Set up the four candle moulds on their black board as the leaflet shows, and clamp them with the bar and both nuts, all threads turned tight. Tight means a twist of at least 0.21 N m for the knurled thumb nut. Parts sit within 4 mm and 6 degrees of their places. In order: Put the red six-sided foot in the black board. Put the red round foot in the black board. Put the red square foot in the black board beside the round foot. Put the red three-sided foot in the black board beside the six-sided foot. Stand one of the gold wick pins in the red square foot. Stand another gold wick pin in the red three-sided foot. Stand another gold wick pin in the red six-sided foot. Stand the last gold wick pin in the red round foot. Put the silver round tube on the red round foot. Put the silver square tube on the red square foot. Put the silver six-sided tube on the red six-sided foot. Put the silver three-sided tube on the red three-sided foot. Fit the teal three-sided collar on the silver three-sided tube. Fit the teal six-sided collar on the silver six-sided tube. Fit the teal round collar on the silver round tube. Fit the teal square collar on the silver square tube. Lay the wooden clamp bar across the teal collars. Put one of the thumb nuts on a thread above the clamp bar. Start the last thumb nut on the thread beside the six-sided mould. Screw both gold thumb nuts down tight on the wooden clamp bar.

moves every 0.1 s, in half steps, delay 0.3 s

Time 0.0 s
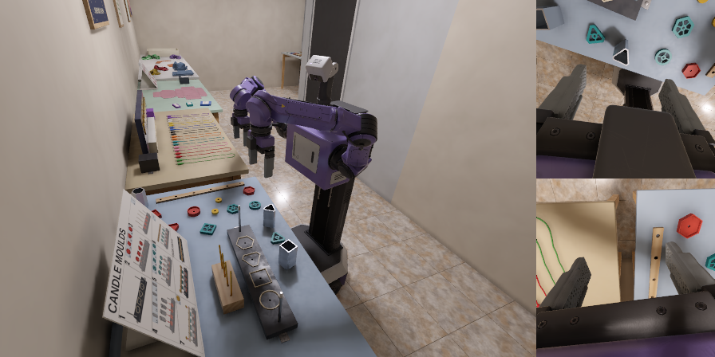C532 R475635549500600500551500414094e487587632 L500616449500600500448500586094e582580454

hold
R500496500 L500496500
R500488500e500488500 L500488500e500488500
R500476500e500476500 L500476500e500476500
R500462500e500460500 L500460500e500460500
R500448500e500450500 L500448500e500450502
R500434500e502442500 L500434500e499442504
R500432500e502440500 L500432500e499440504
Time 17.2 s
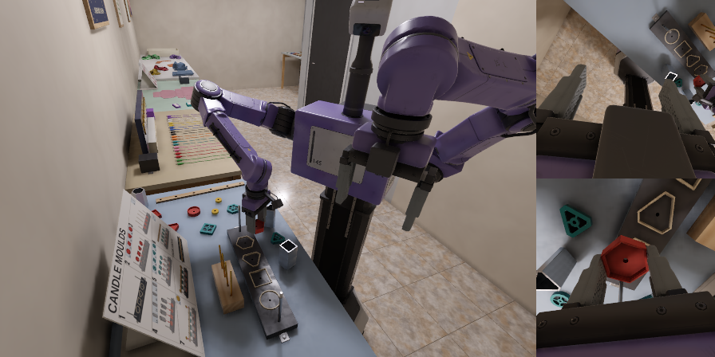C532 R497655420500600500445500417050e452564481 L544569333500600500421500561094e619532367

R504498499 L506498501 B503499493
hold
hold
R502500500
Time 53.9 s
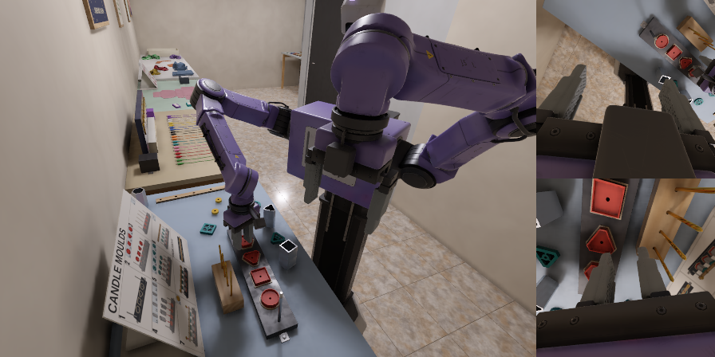C532 R488647391500600500429500430030e457559463 L533569332500600500425500566094e609532361

R475496450500512500500
hold
R494500491
hold
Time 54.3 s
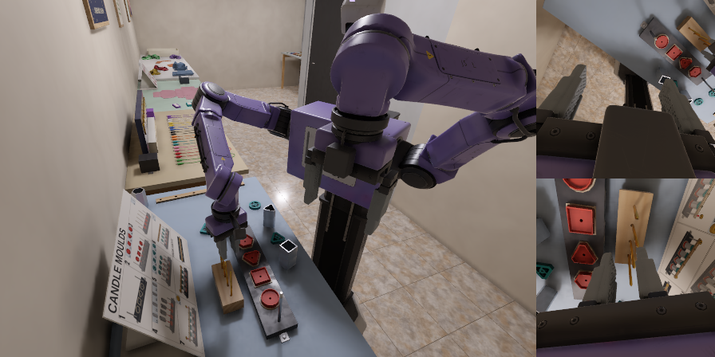C532 R480642377500600501421501438027e461560455 L533569332500600500425500566094e610532361

hold
hold
R498512502498500502500
R498524502
R499538504
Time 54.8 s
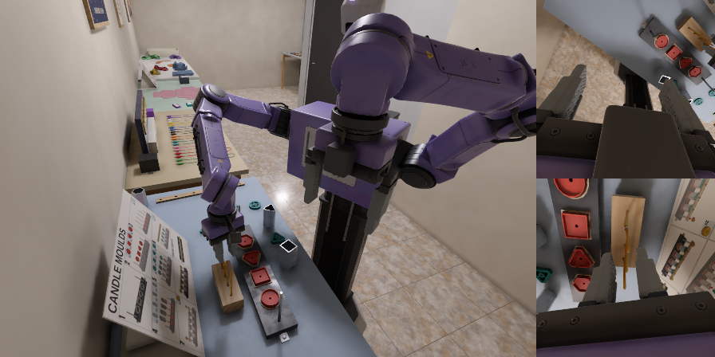C532 R479642375500600500420500440027e462561453 L533569332500600500425500566094e609532361

R498546502
R500544500
R500536500
R500522500
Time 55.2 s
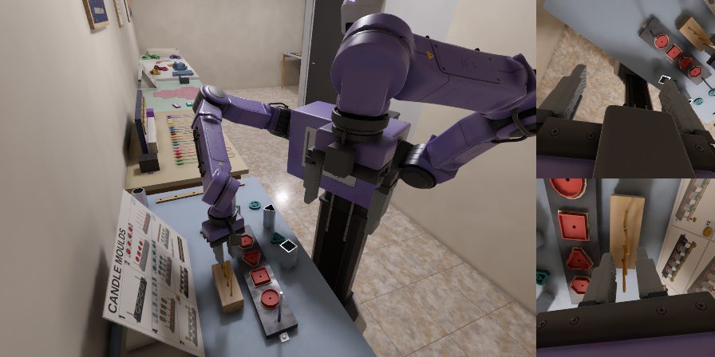C532 R479645375500600500420499440027e461562453 L533569332500600500425500566094e609532361

hold
hold
hold
R500500500500500500473
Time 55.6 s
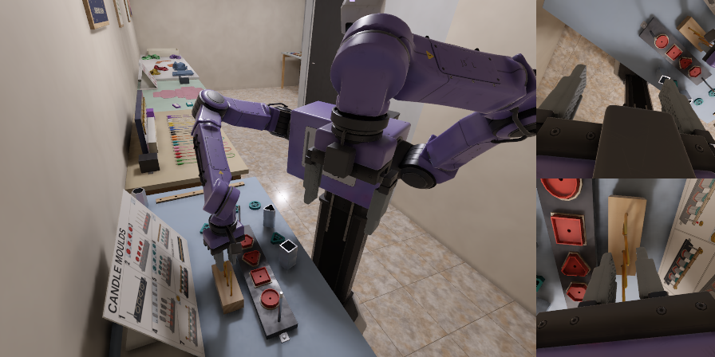C532 R479651375499600500420499440027e461565452 L533569332500600500425500566094e609532361

hold
hold
hold
hold
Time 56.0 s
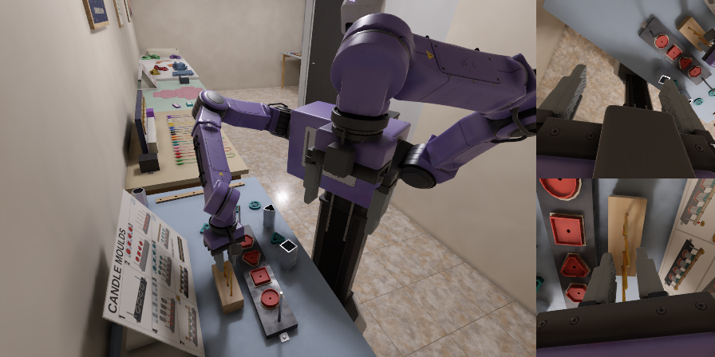C532 R479651376499600500420499440019e461565452 L533569332500600500425500566094e609532361

R500500500
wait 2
R500478500
R502454500
R507430503
R516420507
R536434518
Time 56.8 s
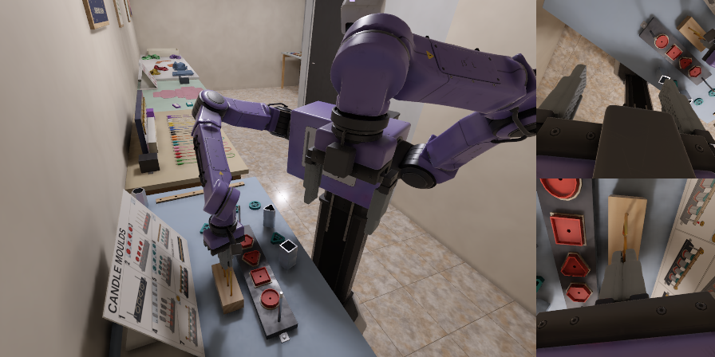C532 R479650375499600500420499440003e461565452 L533569332500600500425500566094e609532361

R562456529500500498500
R591484545
R609502552
R605508550500502498500
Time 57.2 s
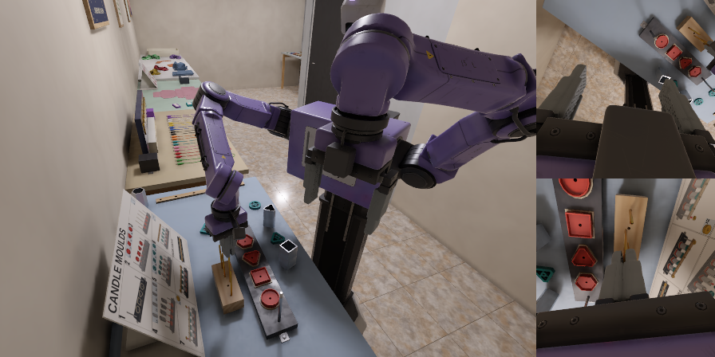C532 R482639377499600499420499440003e462560454 L533569332500600500425500566094e609532361

R585510542
R556506527
R529504515500500498500
R511502506
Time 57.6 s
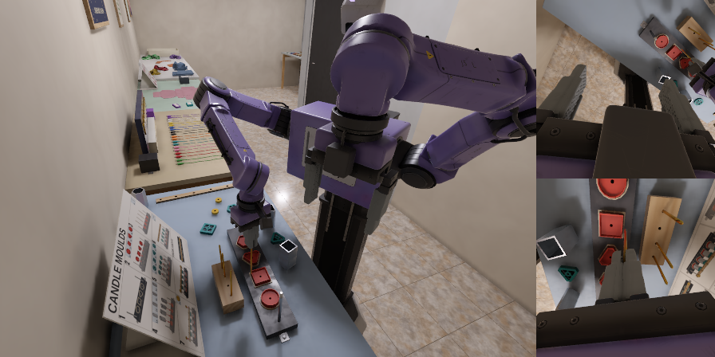C532 R497639384500600499420499440003e462557456 L533569332500600500425500566094e609532361

hold
hold
hold
R500514502
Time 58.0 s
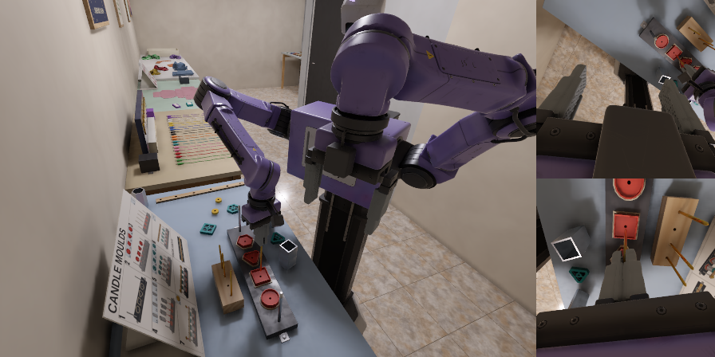C532 R502639386501600499420500440003e463556456 L533569332500600500425500566094e609532361

R498528502
R498536502
R498532500
R500526500
R500524500
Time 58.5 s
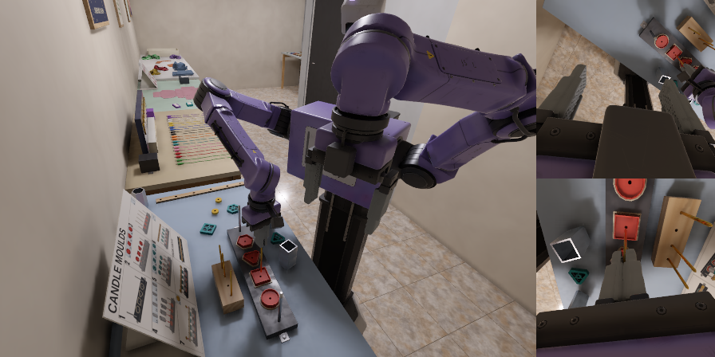C532 R503642387501600499420500440003e462557455 L533569332500600500425500566094e609532361

R500526502
R500530502
R500532500
R500530500
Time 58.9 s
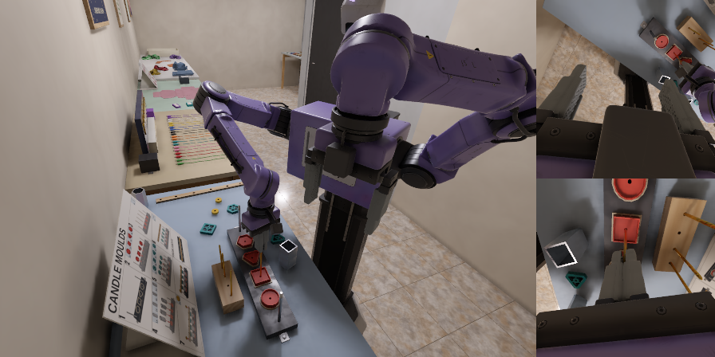C532 R502646387501600499420500440003e462559454 L533569332500600500425500566094e609532361

R500522500
hold
hold
hold
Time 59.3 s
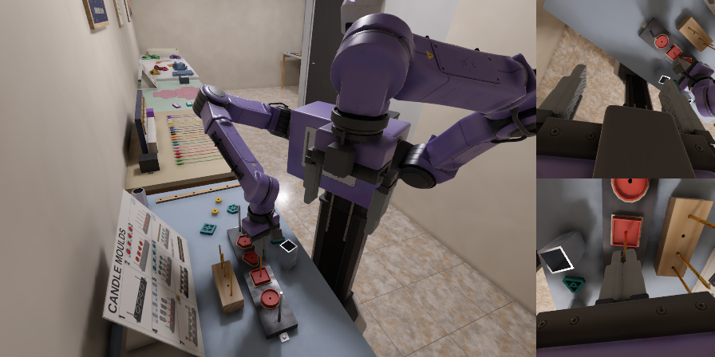C532 R502651387501600499420500440003e462561453 L533569332500600500425500566094e609532361

R500500500500500500518
hold
hold
R500494500
R500478500
